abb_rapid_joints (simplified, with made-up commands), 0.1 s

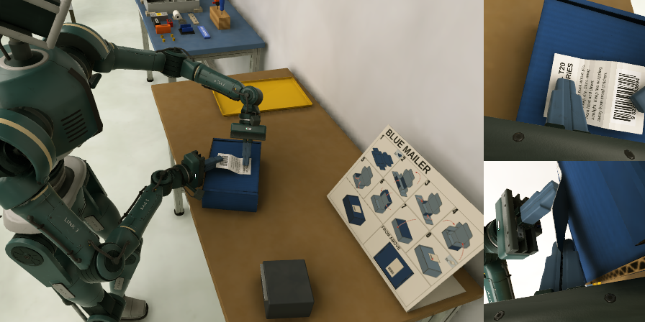R joints 30 12 -77 93 -49 -35 -7, 449 151 948, 75 65 -10, -8 -6 -100, 0. L joints 64 39 -72 72 -76 71 -70, 537 154 945, -4 -58 -82, -100 6 0, 0. Torso joints 478. Base. Camera 503 -784 1763, 2 75 -66, 100 2 4
T_ROB_R: MoveAbsJ [29.7,11.5,-77.4,93.4,-49.5,-34.5,-6.7], v10, fine, tool0;
T_ROB_R: g_MoveTo 0.3;
T_ROB_L: MoveAbsJ [63.8,39.1,-71.7,72.1,-76.4,70.6,-70.1], v10, fine, tool0;
T_ROB_L: g_MoveTo 0.0;
Set_torso [478.4];
Set_base [0.0,0.0,0.0];

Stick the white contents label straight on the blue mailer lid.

T_ROB_R: MoveAbsJ [29.9,11.6,-77.5,93.5,-49.2,-34.3,-6.9], v20, fine, tool0;
T_ROB_R: g_MoveTo 15.3;
T_ROB_L: MoveAbsJ [63.4,38.6,-72.0,71.4,-76.7,70.3,-70.4], v50, fine, tool0;
T_ROB_L: g_MoveTo 0.3;
